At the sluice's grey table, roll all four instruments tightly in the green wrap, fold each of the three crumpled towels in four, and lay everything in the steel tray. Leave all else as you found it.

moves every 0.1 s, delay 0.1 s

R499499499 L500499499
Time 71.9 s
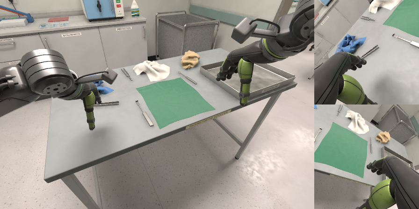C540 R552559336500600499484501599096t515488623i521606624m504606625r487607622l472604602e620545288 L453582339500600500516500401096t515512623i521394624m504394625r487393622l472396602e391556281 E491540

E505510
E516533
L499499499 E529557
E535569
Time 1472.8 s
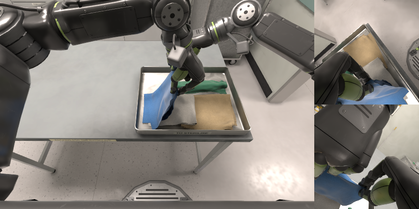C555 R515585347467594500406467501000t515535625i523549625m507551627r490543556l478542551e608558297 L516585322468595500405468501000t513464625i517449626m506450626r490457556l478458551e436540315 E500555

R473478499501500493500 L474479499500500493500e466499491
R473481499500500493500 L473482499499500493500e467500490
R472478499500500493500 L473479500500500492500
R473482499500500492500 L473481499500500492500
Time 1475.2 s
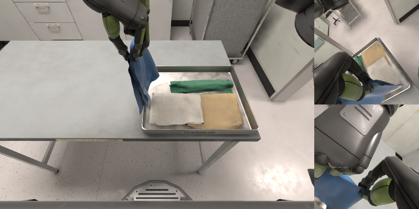C555 R487555347499600500400499500000t515535625i523549625m507551627r490543556l478542551e574527311 L488555322500600500400500501000t513464625i517449625m506450626r490457556l478458551e403539300 E500555

B501550499
B502555499
B502558499
B502560499
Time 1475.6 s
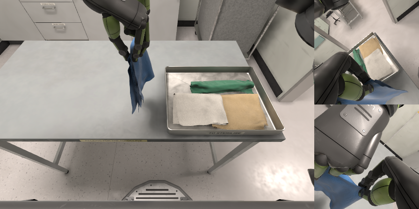C555 R488555347499600500400499500000t515535625i523549625m507551627r490543556l478542551e576527311 L489555322501600500400501501000t513464625i517449625m506450626r490457556l478458551e405539301 E500555

B502561499
B502560499
B501558499
B501553499
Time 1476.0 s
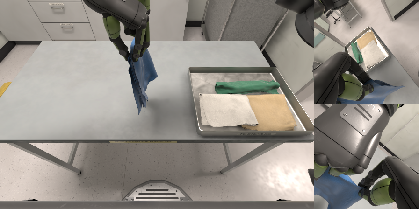C555 R488555347499600500400499500000t515535625i523549625m507551627r490543556l478542551e577527311 L489555322501600500400501501000t513464625i517449625m506450626r490457556l478458551e405539300 E500555

B501548499
B501541499
B501534499
B501525499
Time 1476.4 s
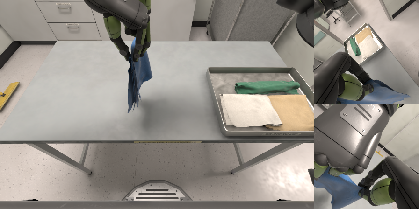C555 R489555347499600500400499500000t515535625i523549625m507551627r490543556l478542551e577527311 L489555322501600500400501501000t513464625i517449625m506450626r490457556l478458551e405539301 E500555

B501516499
B500507500
hold
hold
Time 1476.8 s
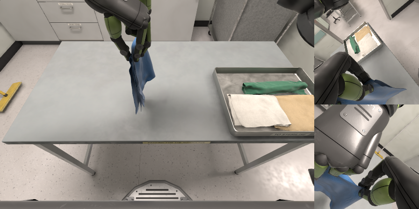C555 R489555347499600500400499500000t515535625i523549625m507551627r490543556l478542551e575527310 L489555322501600500400501501000t513464625i517449625m506450626r490457556l478458551e404539301 E500555

hold
hold
hold
hold
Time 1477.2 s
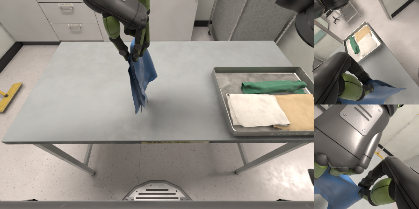C555 R488555347499600500400499500000t515535625i523549625m507551627r490543556l478542551e573527311 L489555322501600500400501501000t513464625i517449625m506450626r490457556l478458551e402539301 E500555

hold
hold
E500499
E500487
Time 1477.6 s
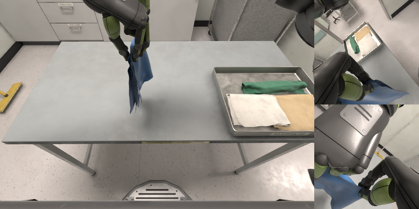C555 R488555347499600500400499500000t515535625i523549625m507551627r490543556l478542551e574527311 L489555322501600500400501501000t513464625i517449625m506450626r490457556l478458551e402539301 E500555

E500468
E500454
E500459
hold
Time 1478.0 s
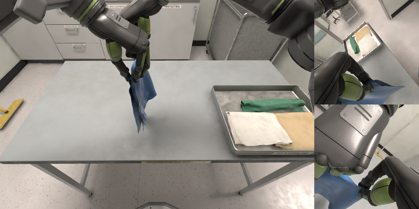C549 R488557346499600500400499500000t515535625i523549625m507551627r490543556l478542551e574529309 L489557321501600500400501501000t513464625i517449625m506450626r490457556l478458551e402541299 E500549

hold
hold
hold
hold
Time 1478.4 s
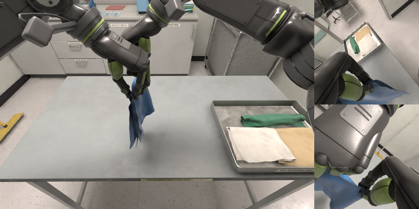C544 R488559345499600500400499500000t515535625i523549625m507551627r490543556l478542551e574531308 L489559320501600500400501501000t513464625i517449625m506450626r490457556l478458551e402543298 E500544

hold
hold
R501495499 L501495499
R501490499 L501490499
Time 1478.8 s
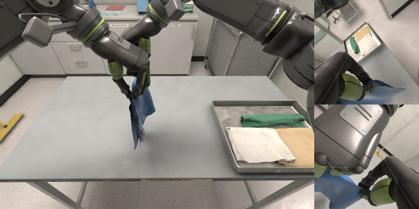C544 R488559345499600500400499500000t515535625i523549625m507551627r490543556l478542551e574531308 L489559320501600500400501501000t513464625i517449625m506450626r490457556l478458551e402543298 E500544

R500483498 L501483498
R500476498 L501476498
R501470498 L501470498
R501466498500499500500 L500467499
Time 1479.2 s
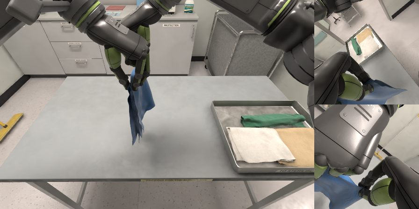C544 R488551345499600500400499500000t515535625i523549625m507551627r490543556l478542551e572528308 L489551320501600500400501501000t513464625i517449625m506450626r490457556l478458551e404540299 E500544

R501465498 L501466499500499500500
R501466498e485481494 L501466498
R501469498e486482493 L501469498
R501473498e486486494 L501473498
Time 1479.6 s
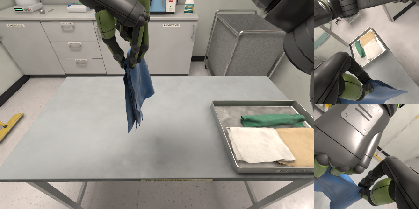C544 R488536345499600500400499500000t515535625i523549625m507551627r490543556l478542551e566521306 L489536320501600500400501500000t513464625i517449625m506450626r490457556l478458551e408532299 E500544

R501481498 L501481499
R501488499 L501488499
R501494499 L501494499
hold
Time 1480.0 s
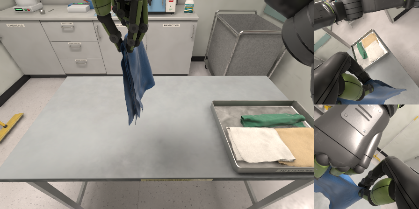C544 R488529345499600500400499500000t515535625i523549625m507551627r490543556l478542551e562516304 L489529320501600500400501500000t513464625i517449625m506450626r490457556l478458551e411527299 E500544

R501499499
hold
hold
hold
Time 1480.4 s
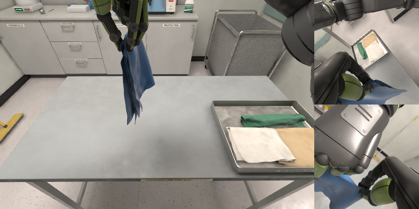C544 R488529345499600500400499500000t515535625i523549625m507551627r490543556l478542551e561516304 L489529320501600500400501500000t513464625i517449625m506450626r490457556l478458551e411527299 E500544

L501499499
R502499499
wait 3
R501499498t503531487i496486494m497485491
Rt502516493i499499498m499498495r500498503l501499502
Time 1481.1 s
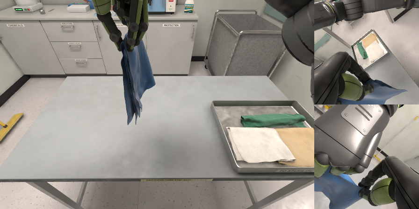C544 R488529345499600500400499500000t515535625i523549625m507551627r490543556l478542551e562516304 L489529320501600500400501500000t513464625i517449625m506450626r490457556l478458551e411527299 E500544

Rt501495498i501515501m499516499r500498507l501499503
Rt500484499i502523500m499519499r500498506l500498505
Rt500479501i501523500m499522500l500499503
Rt500486501i500514499m499512500r500500502
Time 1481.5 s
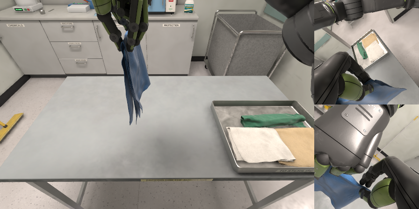C544 R488529345499600500400499500015t515532623i524561626m507563625r490541561l479540554e562516304 L489529320501600500400501500000t513464625i517449625m506450626r490457556l478458551e411527299 E500544

Rt500495500i500504499m500505500r500500502l500500502
Rr500500502
Rr500500502
Rl501500502
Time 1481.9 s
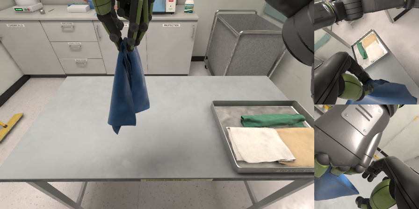C544 R488529345499600500400499500041t515519624i524575625m506575625r490541564l478540557e562516304 L489529320501600500400501500000t513464625i517449625m506450626r490457556l478458551e411527299 E500544

Rr500499501
Rr500499501
R501498499l500499501
R501497499
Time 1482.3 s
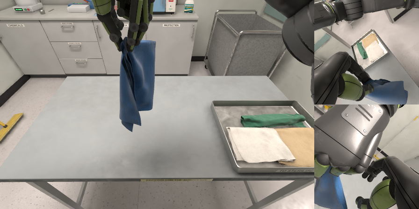C544 R488529345499600500400499500041t515519624i524574625m507575625r490540566l479540559e562516304 L489529320501600500400501500000t513464625i517449625m506450626r490457556l478458551e411527299 E500544

R502495499
R502493500
R503490501
R504489501
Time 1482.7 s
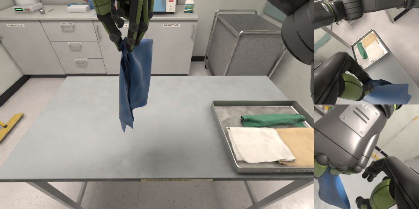C544 R489527345499600500400499500041t515519624i524574625m507575625r490540566l478539560e561515303 L489529320501600500400501500000t513464625i517449625m506450626r490457556l478458551e411527299 E500544

R506489502499501500500
R511491503497503500500
R519494504496505501500
R528499505494508501500
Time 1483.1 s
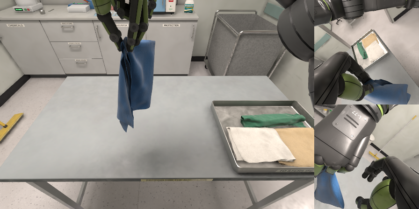C544 R491523347499600498400499502041t515519624i524574625m507575625r490540566l478539560e558513302 L489529320501600500400501500000t513464625i517449625m506450626r490457556l478458551e411527299 E500544

R535503506492511501500
R539505506491512501500e529505500
R540506506490513502500
R539507505490513502500
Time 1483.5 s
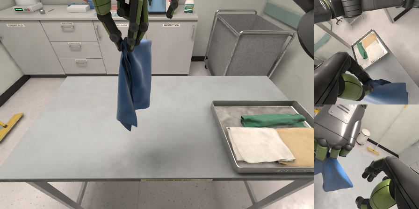C544 R505524349497599487401499517041t515519624i524574625m507575625r490540566l478539560e568515303 L489529320501600500400501500000t513464625i517449625m506450626r490457556l478458551e411527299 E500544

R535509504490512503500
R529510502490512504500
R524512499490512505500
R520513497490512506500e531514493
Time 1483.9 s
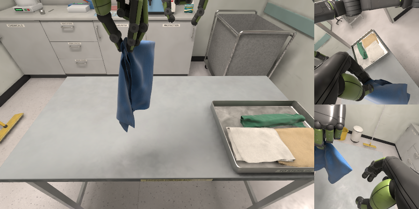C544 R519528351488596474407498536041t515519624i524574625m507575625r490540566l478539560e581520302 L489529320501600500400501500000t513464625i517449625m506450626r490457556l478458551e411527299 E500544

R517514495491511507500e530515493
R516514495491511507500
R515515495490511507500
R515515495490511508500
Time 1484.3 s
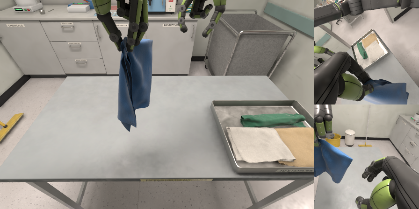C544 R526534350474589464415496552041t515519624i524574625m507575625r490540566l478539560e595527299 L489529320501600500400501500000t513464625i517449625m506450626r490457556l478458551e411527299 E500544

R515515495491512508500 L500499499
R515515494491512507500
R515515494490511507500
R515515494490511507500
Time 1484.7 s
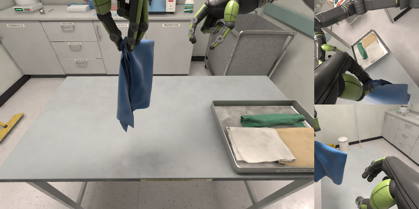C544 R532541347457580458426495567041t515519624i524574625m507575625r490540566l478539560e607536293 L489529320501600500400501500000t513464625i517449625m506450626r490457556l478458551e411527299 E500544

R514514495491510507500
R512512495492509506500
R509510496494508505500e514507486
R506507497496505503500
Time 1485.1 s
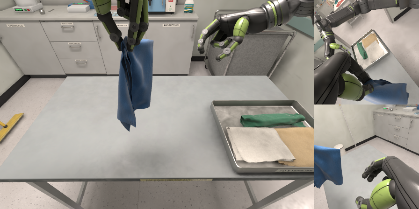C544 R538547346442568455438499578041t515519624i524574625m507575625r490540566l478539560e616542287 L489529320501600500400501500000t513464625i517449625m506450626r490457556l478458551e411527299 E500544

R503503497498503502500
hold
hold
R499499499
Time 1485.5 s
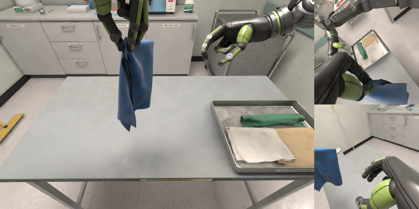C544 R540549345437564456442500582041t515519624i524574625m507575625r490540566l478539560e619544283 L489529320501600500400501500000t513464625i517449625m506450626r490457556l478458551e411527299 E500544

hold
R499499499
R498499499
hold
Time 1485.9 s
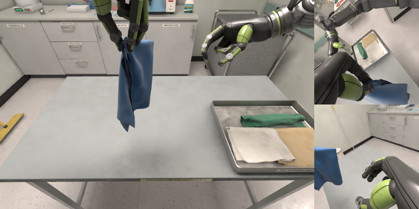C544 R540549345437564456442500582041t515519624i524574625m507575625r490540566l478539560e619544283 L489529320501600500400501500000t513464625i517449625m506450626r490457556l478458551e411527299 E500544

hold
hold
R498499498499501500500 L499499499500498500500
R498501498499502501500 L499498501500495500500
R499503498499503503500 L499498503501492500500e497494496
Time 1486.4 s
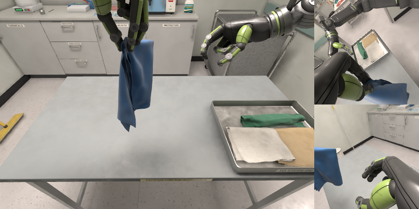C544 R539549345437564456442500582041t515519624i524574625m507575625r490540566l478539560e619544283 L489529320501600500400501499000t513464625i517449625m506450626r490457556l478458551e411527299 E500544

R499504497499504504500 L500497504501489500500
R499505496499505504500 L500497506500486500500
R498507496498506505500 L499497507500484500500
R498508497498507505500 L499497507500483500500
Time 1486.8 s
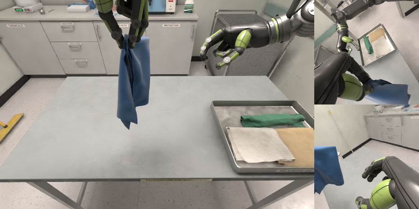C544 R539551344432561458447499585041t515519624i524574625m507575625r490540566l478539560e621546280 L489528322501600500401501486000t513464625i517449625m506450626r490457556l478458551e409525297 E500544

R498508496498507505500 L500497508500483500500
R498508496498507506500 L500496508500482500500
R498508496498507506500 L499496507501482500500
R498508496498507505500 L499497507501483500500e499490494
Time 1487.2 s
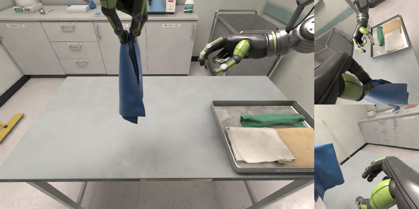C544 R538555343423552465457497590041t515519624i524574625m507575625r490540566l478539560e625550276 L489527326500600500409500458000t513464625i517449625m506450626r490457556l478458551e409521296 E500544

R498508496498507505500 L499497508500483500500e501489494
R498508496498507505500 L499497508500482500500
R498508496498507506500 L500497508500483500500
R498508496498507506500 L500496507501483500500
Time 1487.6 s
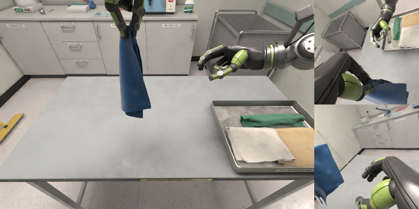C544 R537559342415545472467497594041t515519624i524574625m507575625r490540566l478539560e628552271 L489526330500600500424500435000t513464625i517449625m506450626r490457556l478458551e409517293 E500544

R497508496498507505500 L499497508501483500500
R497508496498507505500 L499497508500483500500
R497507496498506505500 L499497508500483500500
R498508496498506505500 L499496507500482500500
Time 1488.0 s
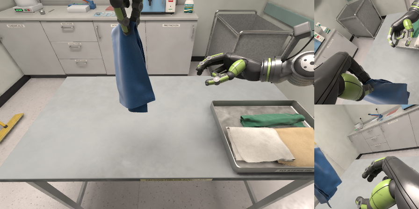C544 R536562341410538479476498597041t515519624i524574625m507575625r490540566l478539560e630554266 L489526334500600501440500420000t513464625i517449625m506450626r490457556l478458551e411513292 E500544

R498508496498507505500 L499496507500483500500
R498507496499506505500 L500497506500485500500
R497505496499505504500 L500498505501487500500e509490497
R498503497499504503500 L499498504501491500500
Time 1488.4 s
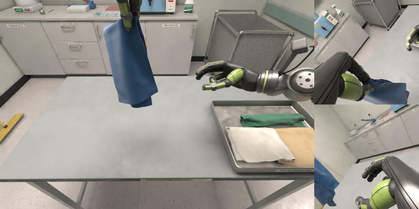C544 R535566340405529488487499599041t515519624i524574625m507575625r490540566l478539560e631556262 L489524338500600500465500406000t513464625i517449625m506450626r490457556l478458551e415509292 E500544

R498502498 L498498502500495500500
R498501499500501501500 L498499500500497500500
hold
hold
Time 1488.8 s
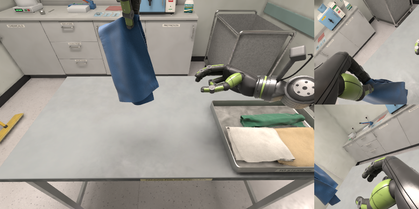C544 R535567340404526491491500600041t515519624i524574625m507575625r490540566l478539560e632556261 L489524340500600500475500403000t513464625i517449625m506450626r490457556l478458551e417507291 E500544

hold
hold
hold
L497498498
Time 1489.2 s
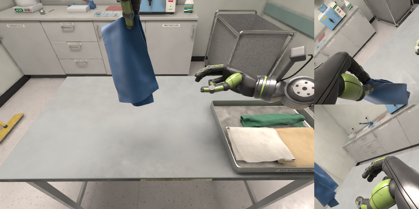C544 R535567340404526491491500600041t515519624i524574625m507575625r490540566l478539560e632557261 L489524339500600501475501403000t513464625i517449625m506450626r490457556l478458551e417507291 E500544

hold
hold
hold
hold
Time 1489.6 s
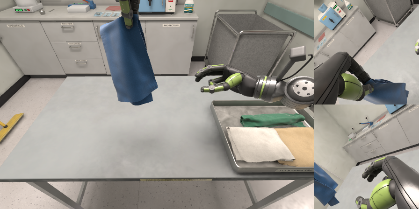C544 R535567340404526491491500600041t515519624i524574625m507575625r490540566l478539560e632557261 L489524339500600501475501403000t513464625i517449625m506450626r490457556l478458551e417507291 E500544

hold
hold
hold
hold
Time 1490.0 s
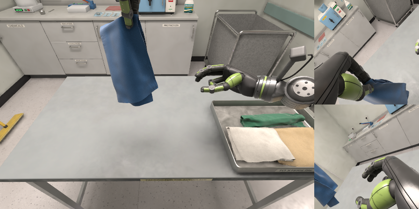C544 R535567340404526491491500600041t515519624i524574625m507575625r490540566l478539560e632556261 L489524339500600501475501403000t513464625i517449625m506450626r490457556l478458551e417507291 E500544

hold
hold
hold
hold
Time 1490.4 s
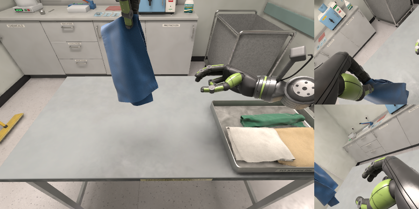C544 R535567340404526491491500600041t515519624i524574625m507575625r490540566l478539560e632556261 L489524339500600501475501403000t513464625i517449625m506450626r490457556l478458551e417507291 E500544

hold
hold
hold
hold
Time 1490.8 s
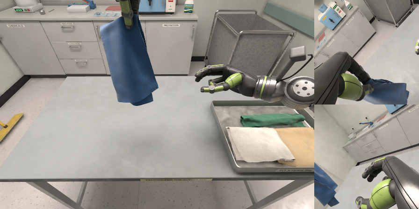C544 R535567340404526491491500600041t515519624i524574625m507575625r490540566l478539560e632556261 L489524339500600501475501403000t513464625i517449625m506450626r490457556l478458551e417507291 E500544

hold
hold
R496500498
R492502497500500502500
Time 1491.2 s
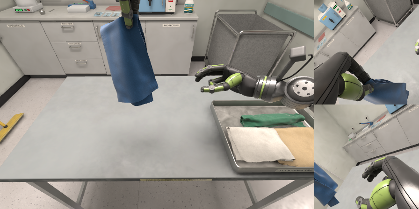C544 R535567340404526491491500600041t515519624i524574625m507575625r490540566l478539560e632557261 L489524339500600501475501403000t513464625i517449625m506450626r490457556l478458551e417507291 E500544

R485504495499501504500
R479507494499501505500
R474509492500501506500
R471511491500501506500
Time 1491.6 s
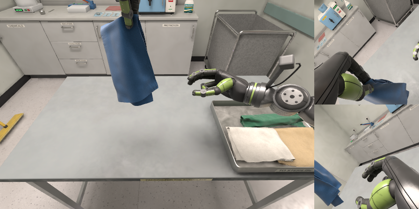C544 R528569338402519492492500600041t515519624i524574625m507575625r490540566l478539560e631558264 L489524339500600501475501403000t513464625i517449625m506450626r490457556l478458551e417507291 E500544

R470511492500501506500
R471509493500501506500
R473508494499501504500
R475505495499501503500e489498520 L499499499
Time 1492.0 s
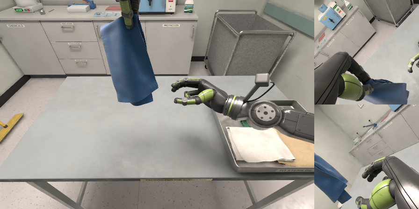C544 R515574335401510493493500600041t515519624i524574625m507575625r490540566l478539560e627561271 L489524339500600501475501403000t513464625i517449625m506450626r490457556l478458551e417507291 E500544

R478502496e489499518
R480502497
R482501498
R484500498
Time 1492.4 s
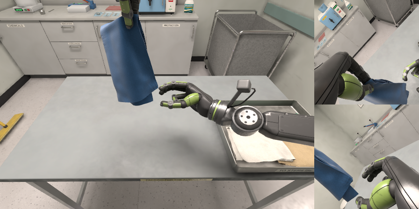C544 R506575334401508494494501600041t515519624i524574625m507575625r490540566l478539560e623560279 L489524339500600501475501403000t513464625i517449625m506450626r490457556l478458551e417507291 E500544

R488499499
R492499499
R492499498
R490500498
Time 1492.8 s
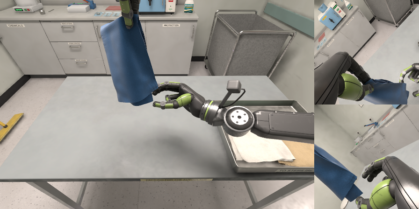C544 R502576334401509494494500600041t515519624i524574625m507575625r490540566l478539560e619558284 L489524339500600501475501403000t513464625i517449625m506450626r490457556l478458551e417507291 E500544

R490500498
R491500499
R493500499
R496499499
